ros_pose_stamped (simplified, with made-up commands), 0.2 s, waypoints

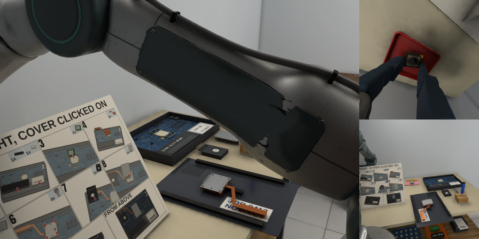R 756 117 49, 7 18 -98, -27 95 15, 35. Base. Camera 84 331 471, 51 -79 -35, -84 -54 -1
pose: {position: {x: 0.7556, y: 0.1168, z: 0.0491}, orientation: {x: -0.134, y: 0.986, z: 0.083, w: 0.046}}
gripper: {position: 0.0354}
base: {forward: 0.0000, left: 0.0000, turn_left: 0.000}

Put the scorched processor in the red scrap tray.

pose: {position: {x: 0.7651, y: 0.1236, z: 0.0493}, orientation: {x: -0.128, y: 0.987, z: 0.083, w: 0.049}}
gripper: {position: 0.0339}
base: {forward: -0.0001, left: 0.0005, turn_left: 0.000}
